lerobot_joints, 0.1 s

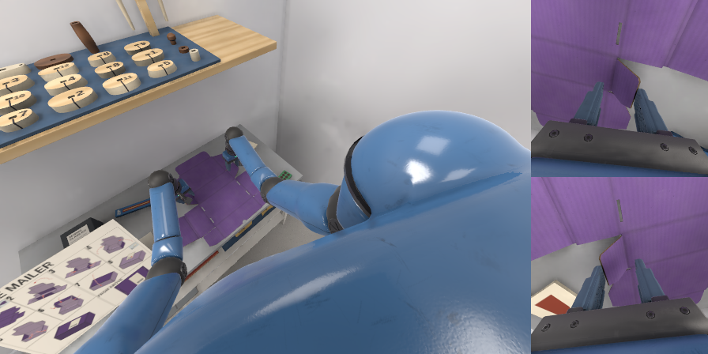R joints 3 33 63 9 -89 -10, 649 -210 915, 11 14 -98, -14 98 13, 46. L joints -15 26 73 4 -89 24, 609 59 914, 16 -11 -98, -14 98 -13, 47. Torso joints 763. Base. Head -34 57. Camera 85 -39 1676, 45 -30 -84, -56 -83 0
{"right_j1.pos": 2.8, "right_j2.pos": 32.5, "right_j3.pos": 62.6, "right_j4.pos": 8.6, "right_j5.pos": -89.1, "right_j6.pos": -10.3, "right_grip.pos": 49, "left_j1.pos": -14.8, "left_j2.pos": 26.3, "left_j3.pos": 72.9, "left_j4.pos": 4.0, "left_j5.pos": -88.9, "left_j6.pos": 23.8, "left_grip.pos": 50, "t1.pos": 763.2, "forward.pos": 0.0, "left.pos": 0.0, "turn_left.pos": 0.0, "pan.pos": -34.3, "tilt.pos": 57.3}

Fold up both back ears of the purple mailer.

{"right_j1.pos": 2.2, "right_j2.pos": 32.2, "right_j3.pos": 64.0, "right_j4.pos": 14.5, "right_j5.pos": -91.0, "right_j6.pos": -8.7, "right_grip.pos": 48, "left_j1.pos": -15.6, "left_j2.pos": 26.8, "left_j3.pos": 73.1, "left_j4.pos": 8.8, "left_j5.pos": -87.0, "left_j6.pos": 25.2, "left_grip.pos": 48, "t1.pos": 762.4, "forward.pos": -0.1, "left.pos": 0.0, "turn_left.pos": 0.0, "pan.pos": -34.3, "tilt.pos": 57.3}
